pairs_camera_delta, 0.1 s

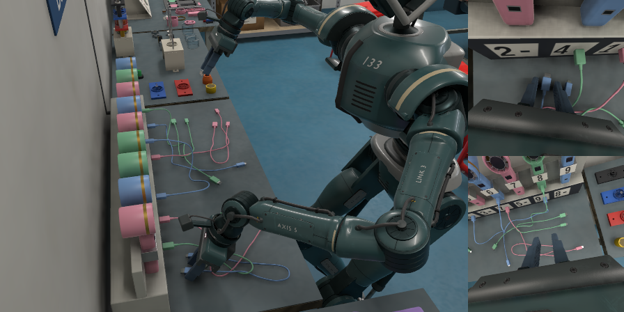R -84 -267 1382, -50 77 40, -22 -56 80, 23. L -91 248 1003, -51 69 52, 6 -57 82, 31. Base. Camera 791, -1 -82 -57

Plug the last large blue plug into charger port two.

R: position x=+0 y=+0 z=+0 | L: position x=+0 y=+2 z=+1 rotation rx=+0.1 ry=+0.1 rz=-0.1 grip=-31 | base forward=+0 left=+0 turn_left=+0.0
